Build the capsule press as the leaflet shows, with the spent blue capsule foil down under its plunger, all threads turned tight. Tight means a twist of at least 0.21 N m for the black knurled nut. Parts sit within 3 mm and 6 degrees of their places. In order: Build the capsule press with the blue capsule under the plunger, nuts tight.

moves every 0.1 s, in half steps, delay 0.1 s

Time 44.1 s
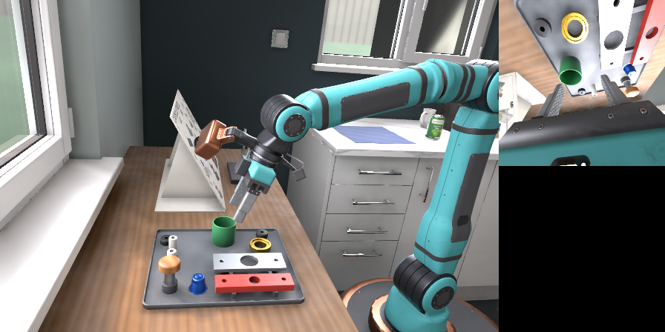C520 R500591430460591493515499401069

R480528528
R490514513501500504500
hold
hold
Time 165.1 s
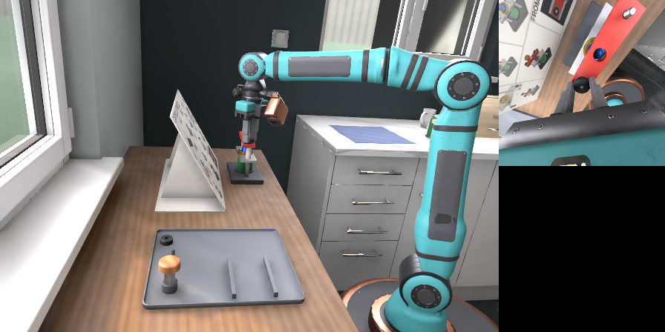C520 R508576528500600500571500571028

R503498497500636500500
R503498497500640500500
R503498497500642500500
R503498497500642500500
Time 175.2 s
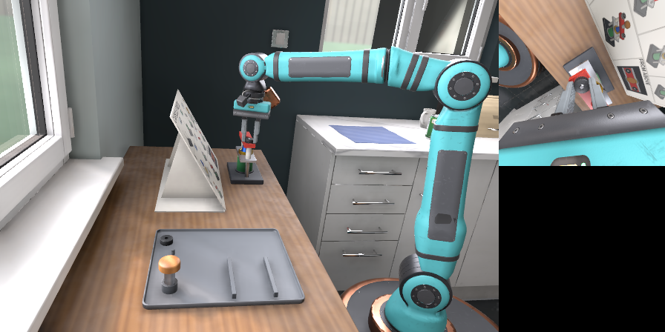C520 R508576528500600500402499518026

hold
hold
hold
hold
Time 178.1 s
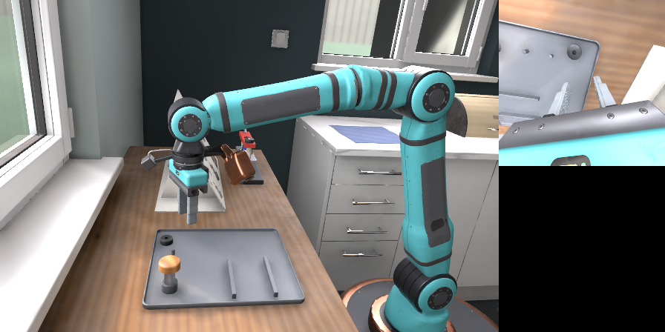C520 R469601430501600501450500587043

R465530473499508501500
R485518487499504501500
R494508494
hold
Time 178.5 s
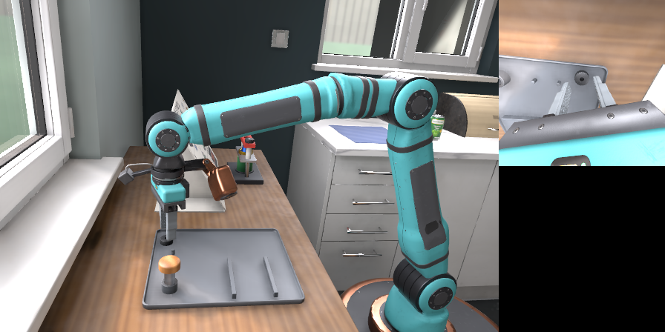C520 R464605427500600501454500589043

hold
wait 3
R500498503
hold
hold
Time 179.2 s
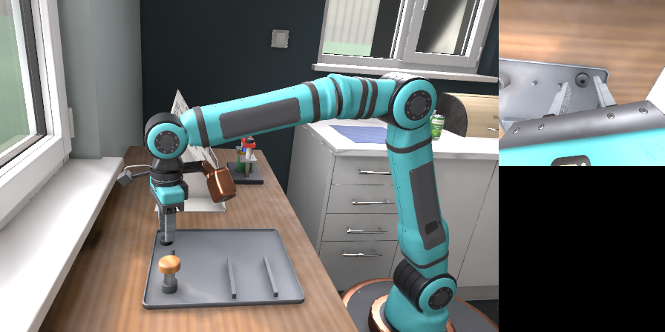C520 R464605427500600500454500589043

hold
R503508503
R503518503
R501524501
R501522501
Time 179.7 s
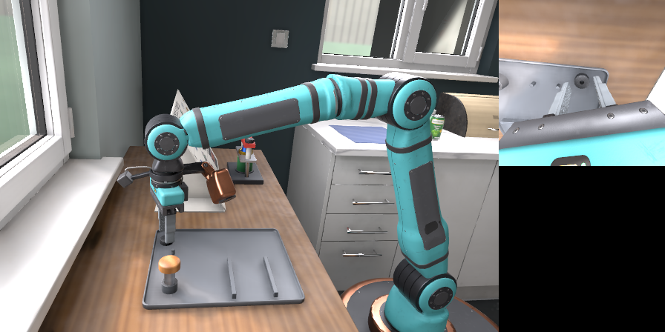C520 R464607427500600500454500589043

R501514501
hold
R503500500
hold
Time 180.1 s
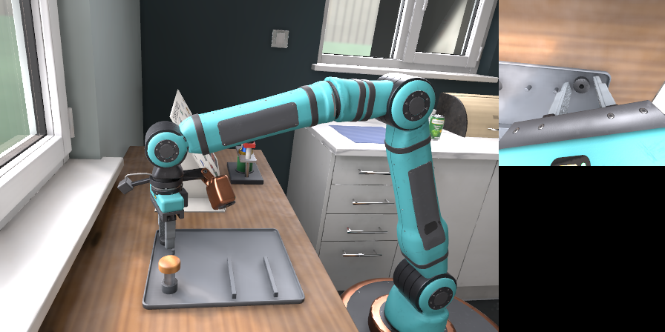C520 R464610427500600500454500589043

hold
hold
R501498501500500500460
R501498501500500500460
R500498500500500500460
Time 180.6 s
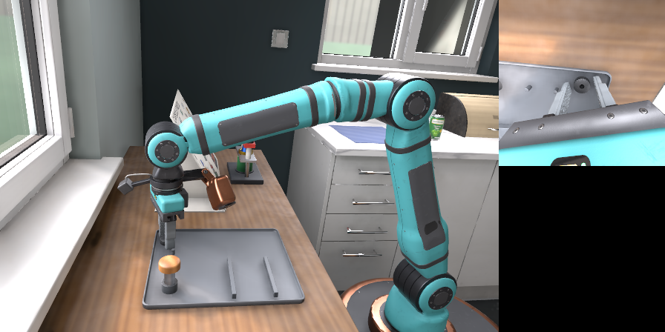C520 R464610427500600500454500589029

hold
hold
hold
R507478504
R515458510500498500500
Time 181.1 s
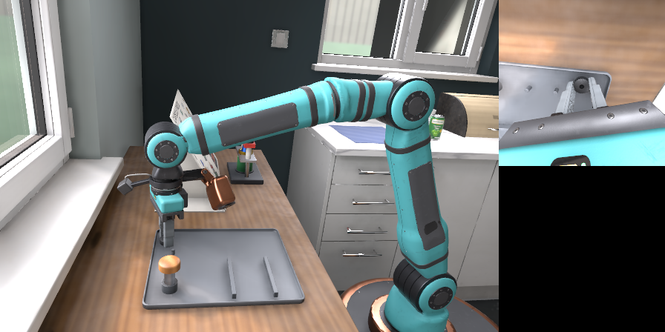C520 R464610427500600500454500589026

R538434524499494501500
R562420537499490501500
R582412549500486500500
R591408556500484500500
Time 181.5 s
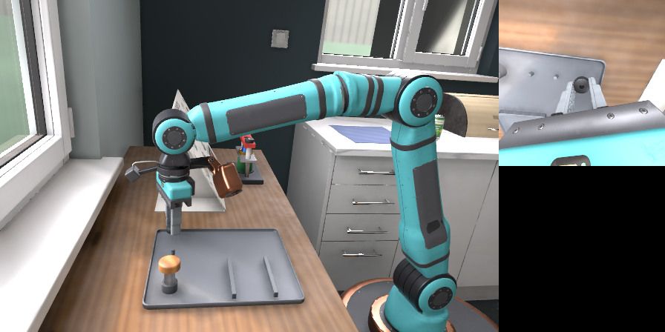C520 R470600431500600500450500587026

R594410562501484499500
R593414569501482499500
R587420580501480499500
R580428593500478500500
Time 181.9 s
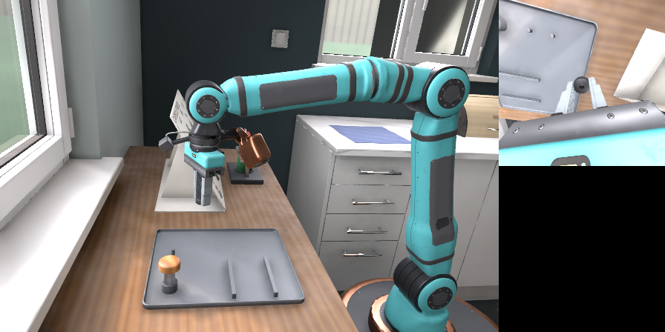C520 R486585441500600500442500581026

R568438607500478500500
R557446618501476499500
R547456628501474499500
R538464633501474499500
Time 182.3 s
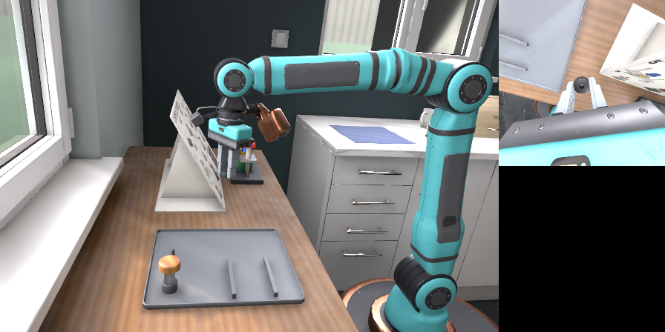C520 R497575459500600499431500572026

R531472638503474500500
R524476639503474500500
R517482640503472500500
R513486642501472501500
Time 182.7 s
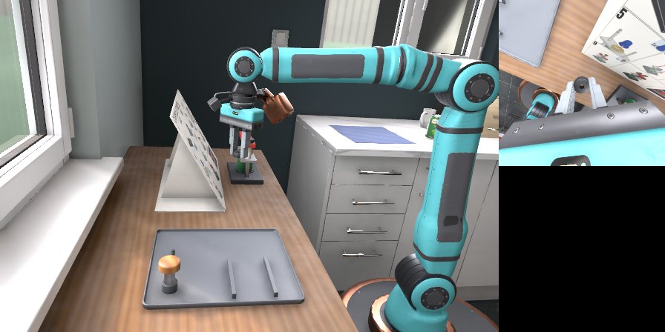C520 R502570482500600500420500561026

R508490643501474501500
R506492643503474500500
R504494644503474500500
R501496644503474500500
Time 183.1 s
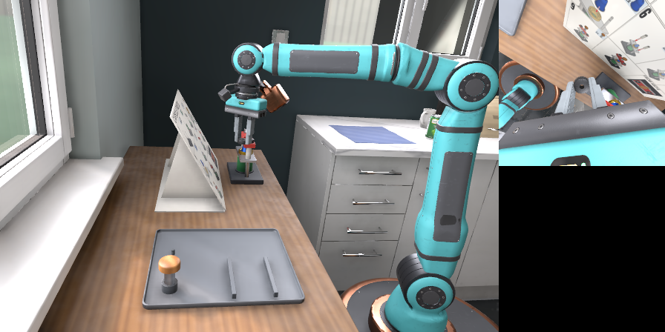C520 R503569506500600499412500547026

R501494644503474500500
R501496644503474500500
R501496644503474500500
R503496643501474501500
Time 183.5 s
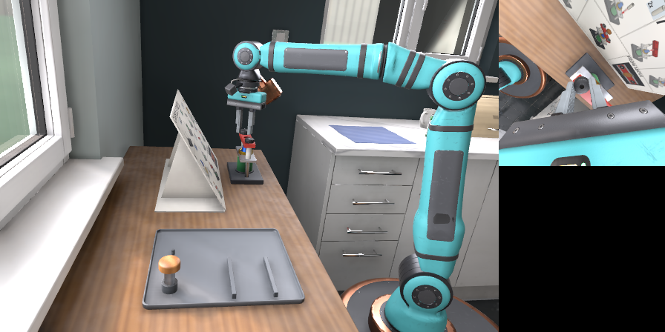C520 R504568530500600500406500533026

R503500632501476501500
R503504617503478500500
R502512588503484500500
R501514558503488500500
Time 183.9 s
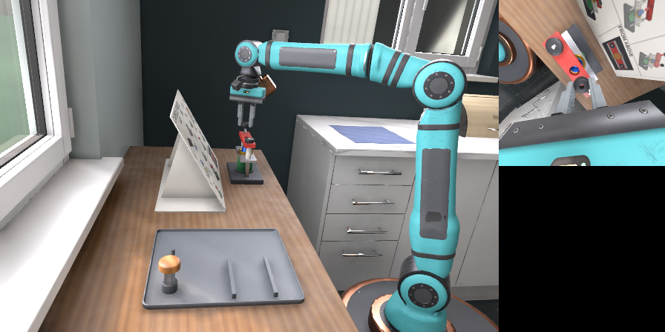C520 R504568552500600500402500519026

R501512530
hold
R500502503500500500500
hold
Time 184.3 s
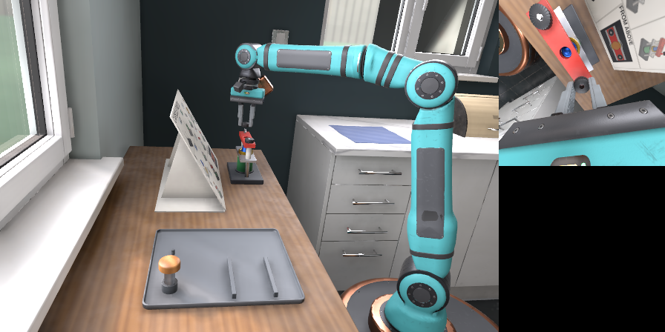C520 R504571557500600501401500515026

hold
R503496500
hold
hold
R504496496
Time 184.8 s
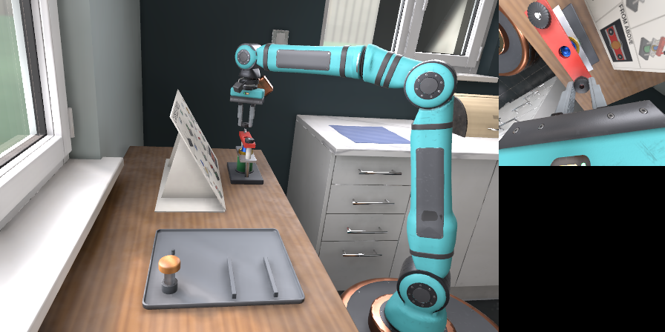C520 R504571557500600500401500516026

hold
hold
hold
hold
R501504499
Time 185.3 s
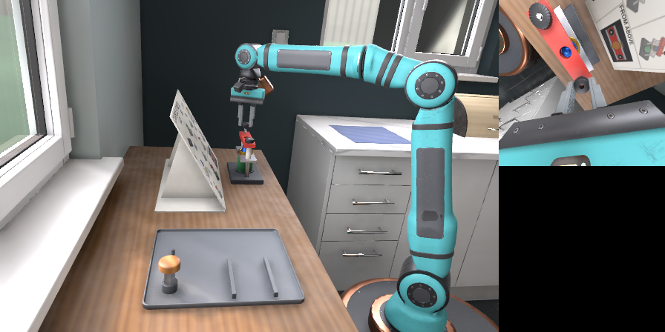C520 R504571557500600500401500516026

R503510500
R503514500
R503514500
R501514499
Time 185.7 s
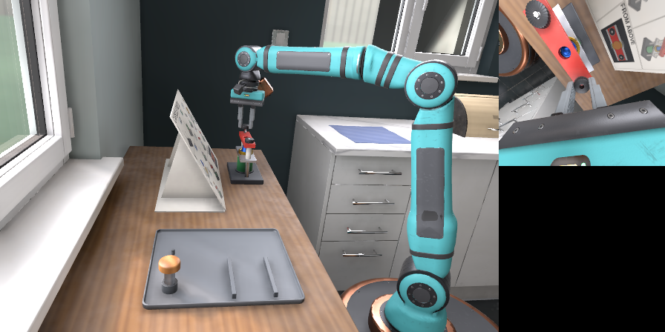C520 R504573557500600500401500516026

R501512499
R501508499
hold
hold
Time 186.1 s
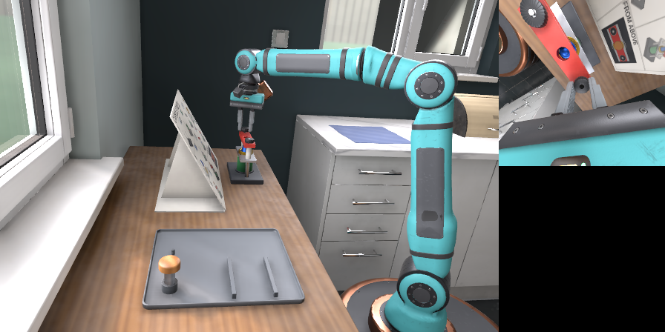C520 R504575557500600500401500516026

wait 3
R503498497
hold
hold
R503500497500538500500
R503500497500578500500
R503500497500608500500
